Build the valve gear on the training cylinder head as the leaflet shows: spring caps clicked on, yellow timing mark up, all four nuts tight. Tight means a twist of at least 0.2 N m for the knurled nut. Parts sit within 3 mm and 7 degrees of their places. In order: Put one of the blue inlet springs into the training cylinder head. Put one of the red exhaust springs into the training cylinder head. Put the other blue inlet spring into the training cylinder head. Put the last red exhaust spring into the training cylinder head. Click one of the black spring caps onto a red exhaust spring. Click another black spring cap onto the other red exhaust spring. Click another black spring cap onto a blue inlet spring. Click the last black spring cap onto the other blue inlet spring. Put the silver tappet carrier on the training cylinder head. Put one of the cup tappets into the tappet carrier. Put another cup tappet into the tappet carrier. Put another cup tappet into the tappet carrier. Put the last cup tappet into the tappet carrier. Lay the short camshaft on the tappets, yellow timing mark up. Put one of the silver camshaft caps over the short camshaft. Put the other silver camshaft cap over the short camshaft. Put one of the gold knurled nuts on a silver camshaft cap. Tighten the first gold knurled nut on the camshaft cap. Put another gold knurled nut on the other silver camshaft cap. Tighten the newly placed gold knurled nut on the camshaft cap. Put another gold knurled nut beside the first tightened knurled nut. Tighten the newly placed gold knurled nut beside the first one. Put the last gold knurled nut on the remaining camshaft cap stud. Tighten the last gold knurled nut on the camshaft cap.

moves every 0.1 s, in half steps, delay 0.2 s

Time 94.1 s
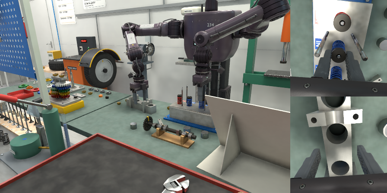C519 R487614560500600500574500568065e475510624 L566593503500600500438500421025e622490469

R503510501 L504508500
R502510499 L504510500
R502510499 L504512500
R502510499
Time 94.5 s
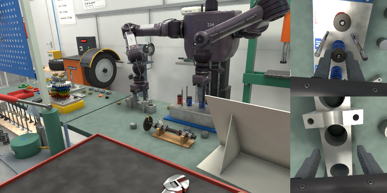C519 R488616560500600500574500568065e475510623 L566593503500600499438500421025e622490468

R502510499500502500500
R502508499
R502508499 L503508501
R503506501 L503506501
